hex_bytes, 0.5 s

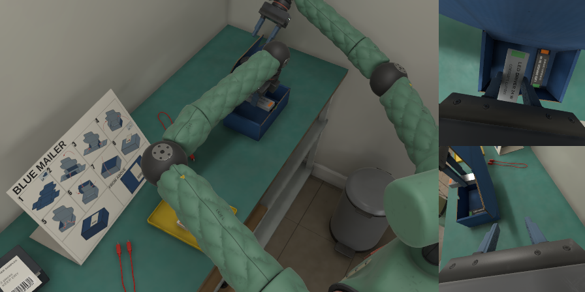R 168 958 1343, -50 68 -54, -78 -9 62, 54. L 142 1008 1062, -17 98 11, 58 1 81, 39. Base. Camera 1127, 1 77 64, 100 -1 0

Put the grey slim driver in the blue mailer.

80A80180280080080081586197A86982180077EBC1800800800
